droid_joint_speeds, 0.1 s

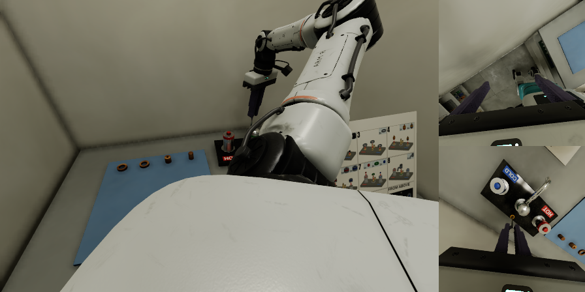R joints 43 126 -80 64 -49 70 154, 80 -794 1039, 9 -7 -99, 63 78 0, 14. L joints 165 31 -119 82 -31 115 -132, 316 198 1378, 0 0 -100, 0 -100 0, 128. Torso joints 407. Base. Head -79 37. Camera 86 -86 1391, 15 -79 -60, -98 -18 0

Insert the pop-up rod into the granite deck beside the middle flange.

[0.08, -0.09, -0.21, 0.04, 0.01, -0.19, -0.01, 1.00, 0.00, -0.01, 0.00, 0.00, 0.00, 0.00, 0.00, 0.00, 0.000, 0.000, 0.000, 0.00, 0.00, 0.00]
